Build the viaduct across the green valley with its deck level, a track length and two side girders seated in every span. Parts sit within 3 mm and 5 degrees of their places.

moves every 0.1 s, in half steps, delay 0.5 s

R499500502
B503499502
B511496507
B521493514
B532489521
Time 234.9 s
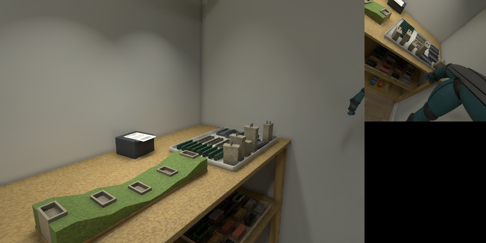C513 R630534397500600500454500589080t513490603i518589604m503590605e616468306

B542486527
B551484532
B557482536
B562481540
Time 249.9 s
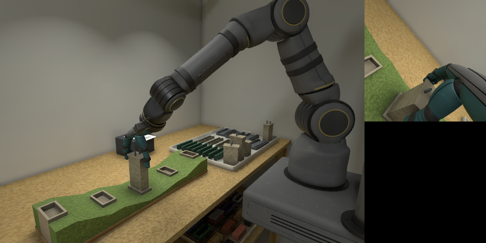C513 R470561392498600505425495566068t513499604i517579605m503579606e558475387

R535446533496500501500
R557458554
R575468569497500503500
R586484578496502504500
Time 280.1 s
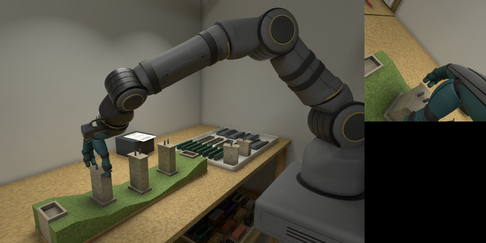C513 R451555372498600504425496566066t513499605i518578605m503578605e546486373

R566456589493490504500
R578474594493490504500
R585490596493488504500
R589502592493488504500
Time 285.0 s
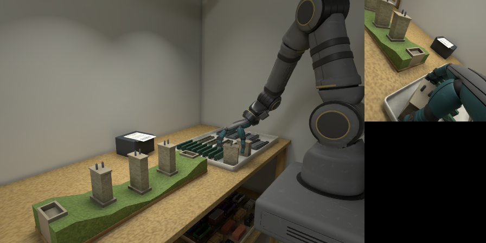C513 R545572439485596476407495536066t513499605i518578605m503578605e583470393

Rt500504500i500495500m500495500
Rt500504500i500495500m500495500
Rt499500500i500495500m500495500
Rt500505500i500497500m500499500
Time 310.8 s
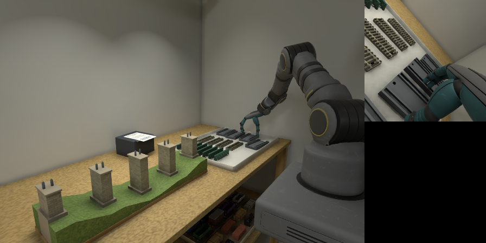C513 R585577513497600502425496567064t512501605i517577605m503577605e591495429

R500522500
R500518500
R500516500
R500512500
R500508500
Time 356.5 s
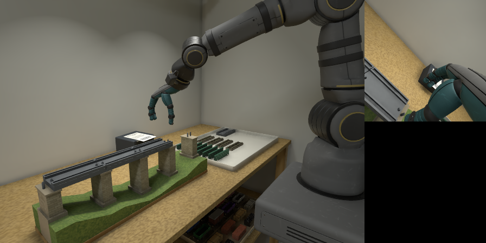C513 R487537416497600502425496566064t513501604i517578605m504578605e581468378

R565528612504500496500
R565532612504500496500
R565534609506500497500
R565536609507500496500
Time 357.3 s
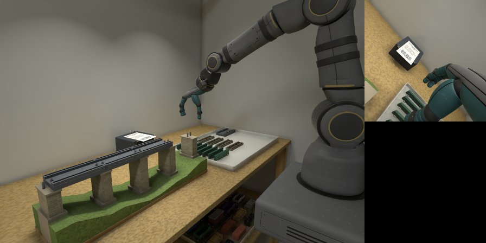C513 R511544456501600507426496567064t513501604i517578605m504578605e582468384

R562542606506500497500
R561544605506500497500
R562544604506500497500
R564544605
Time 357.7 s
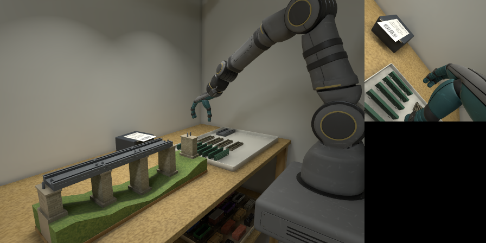C513 R523551476503599511426495567064t513501604i517578605m504578605e576471392

R564544605504500499500
R561546605504500499500
R561546602504500499500
R557544598504500499500
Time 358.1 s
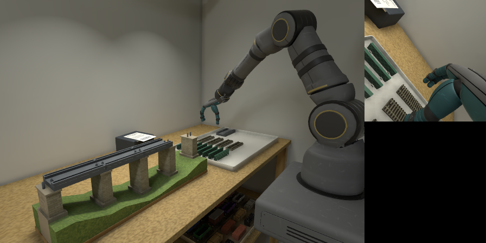C513 R535559496505599514425494566064t513501604i517578605m504578605e574477406

R553540591
R546534578
R538528563
R528520547
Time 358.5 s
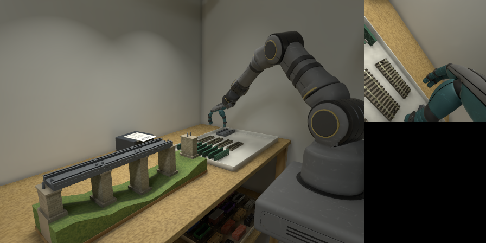C513 R546567515506599516425494566064t513501604i517578605m504578605e576488421

R518512533
R509506519
hold
hold
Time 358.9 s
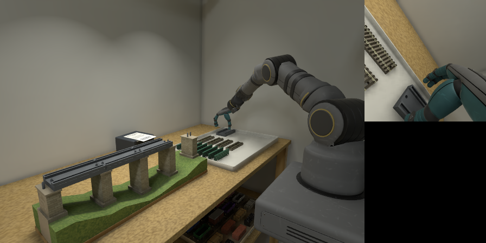C513 R556575531506598517425494566064t513501604i517578605m504578605e579504433

hold
hold
hold
R499498499
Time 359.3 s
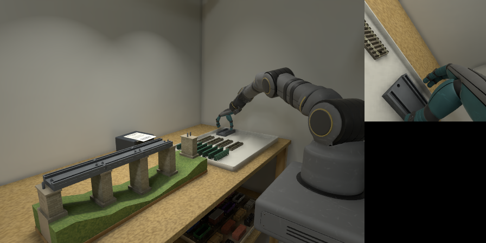C513 R560577537506598517425494566064t513501604i517578605m504578605e582514438

hold
R497498497
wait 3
R503508500
R503516500
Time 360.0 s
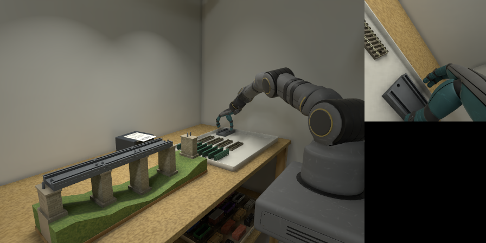C513 R559577537506598517425493566064t513501604i517578605m504578605e582514438

R503522500
R500522500
R500518500
R500516500
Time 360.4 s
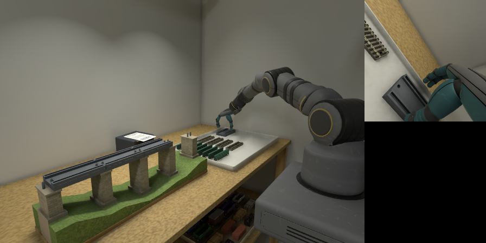C513 R559577537506598517425493566064t513501604i517578605m504578605e582513438

R500512500
R500508500
hold
hold
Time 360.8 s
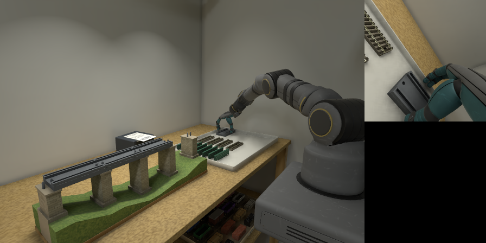C513 R560581537506598517425493566064t513501604i517578605m504578605e582515438

hold
Rt500505500i500495500m500495500
hold
Rt500505500i500495500m500495500
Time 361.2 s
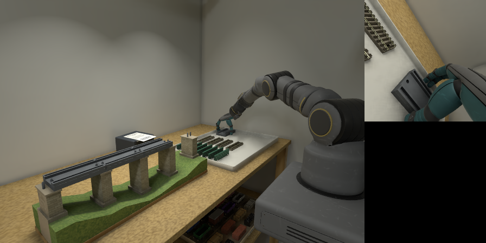C513 R560583537506598517425493566064t513501604i517578605m504578605e582516439

Rt500505500i500495500m500495500
Rt500505500i500495500m500495500
Rt500504500i500498500m500499500
Rt501515499i500492499m500496499
Rt501526497i500485499m500493499
R499490499t502529495i500483498m500491498
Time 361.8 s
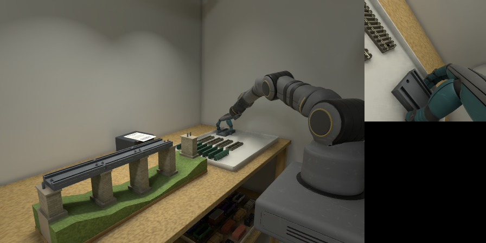C513 R560583537506598517425493566055t513505604i517573605m504573605e582516439

R499474499t502529494i500481497m500489498
R492458486
R478452463500502500500
R462448434e473400451
R450448410500500500500e471390434
R445448398
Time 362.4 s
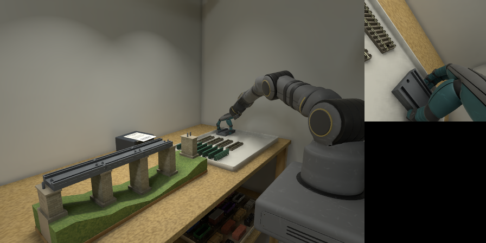C513 R560582537506598517425493566050t513508605i518571605m504571605e582516438

R442448392
R441450391
R441452391
R441454391
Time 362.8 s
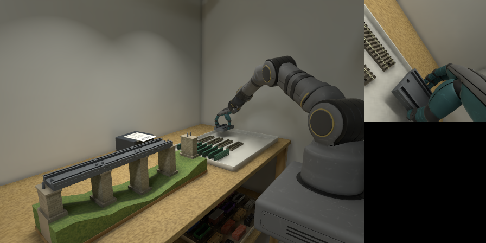C513 R555574529506598518425493566050t513508604i518570605m504571605e580505434

R439456392
R438458391
R439460389
R439462389
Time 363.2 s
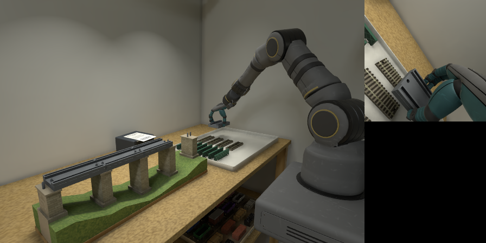C513 R544564509506598518425493566050t513508604i518570605m504571605e576486419

R439464389
R438466391
R436468389
R435472388
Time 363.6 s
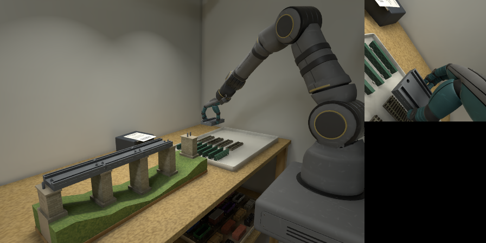C513 R533557489506598518425493566050t513508604i518570605m504571605e575476403

R435476385
R435480385
R437484387
R438490391
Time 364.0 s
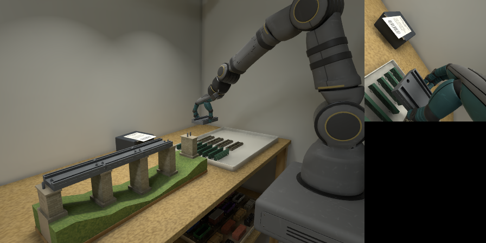C513 R522550469506598518425493566050t513508604i518570605m504571605e578470388

R441498397
R449506408
R458512424
R468512443
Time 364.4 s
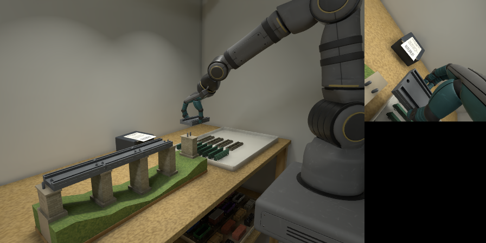C513 R510546448506598517425493566050t513508604i518570605m504571605e584468381

R477512458
R485510476
hold
hold
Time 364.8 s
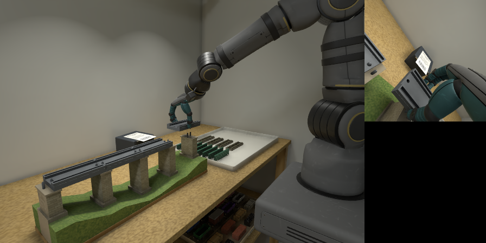C513 R500546429506598518425493566050t513508604i518570605m504571605e584468379

hold
hold
hold
hold
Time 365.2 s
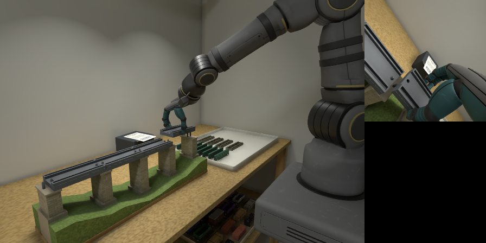C513 R495548422506598518425493566050t513508604i518570605m504571605e581468378

R503500503
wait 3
R499502501500500497500
R500506500500500494500
R500508500
R501508501
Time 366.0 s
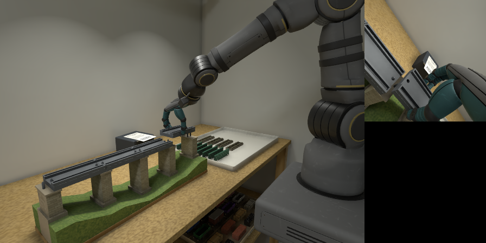C513 R496548422506598517425493566050t513508604i518570605m504571605e581468378

R500506503
R500506503
R499508501
R500510500
R500512500
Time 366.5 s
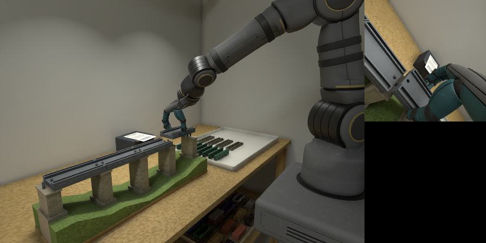C513 R496549422509598517425495566050t513508604i518570605m504571605e580468377

R501514501
R500514503
R500514503
hold
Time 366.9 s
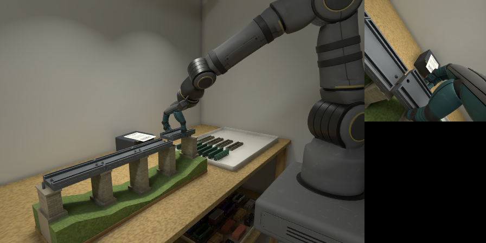C513 R496551422509598517425495566050t513508604i518570605m504571605e579469377

hold
hold
Rt502522497i499486499m500492499
Rt501508500i499495500m500497500
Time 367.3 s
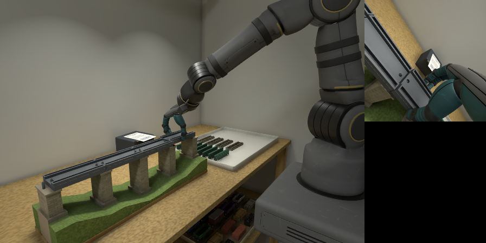C513 R496553421509598517425495566050t513508604i518570605m504571605e578469377

Rt500499500i500501500m500501500
Rt500499500m500501500
Rt500499500i501502500m500502500
Rt500499500i500502500m500503500
Rt500494500i500505500m500506500
Ri500505500
R500500500t500497500m500503500
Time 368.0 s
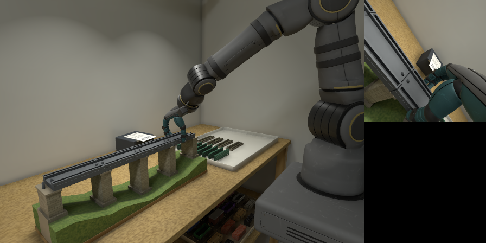C513 R496554421509598518425495566054t513505605i518571605m504572605e577469377

hold
R500498500t500501500
R500484503
R501468504
R507454507
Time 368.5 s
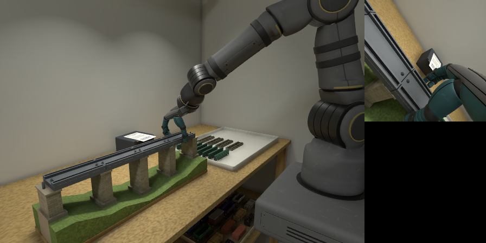C513 R496554421509598518425495566065t513500605i518577605m504578605e577469377

R512448513
R525454526500500503500
R537466539
R556486557498500504500
R567506568496500504500
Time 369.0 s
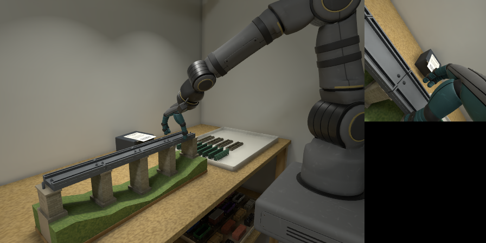C513 R496551422509598518425495566065t513500605i518577605m504578605e578469377

R573528574497500506500e539500518
R572546573497500506500
R562558562497500506500
R552560552
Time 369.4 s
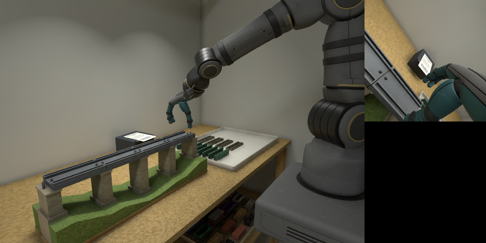C513 R501543427507598517425494566065t513500605i518577605m504578605e586468379

R540558539497500503500
R528552529
R516540520
R510530513
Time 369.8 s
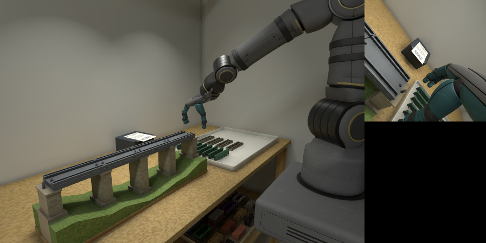C513 R514549439504599515425492566065t513500605i518577605m504578605e593467382

R505516509
hold
hold
hold
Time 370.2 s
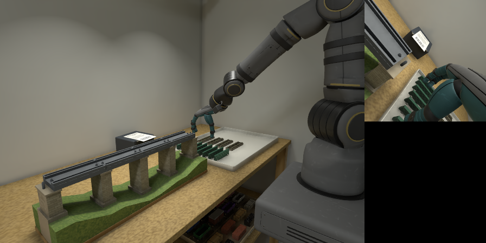C513 R520559446502599514425492566065t513500605i518577605m504578605e588468382

hold
hold
hold
R500500500
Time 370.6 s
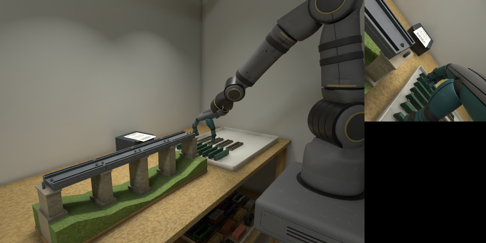C513 R522562447502599514425492566065t513500605i518577605m504578605e584468382

hold
hold
R499500501
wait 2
Rm500499500
Rt499498500i498504500m500488498
Rt500494500i497508500m500472486
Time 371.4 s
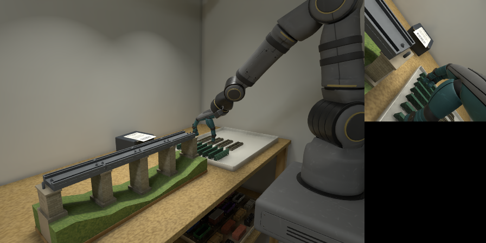C513 R522562447502599514425492566065t513500605i518577605m504578605e584468382

Rt500491499i496509499m501463467
Rt500492498i496507498m501474464
Rt500495499m501488476
hold
Rm500499495
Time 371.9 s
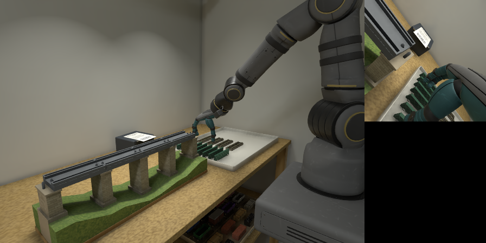C513 R521562447502599514425492566064t513500605i518579605m504574605e584468382

hold
hold
hold
hold
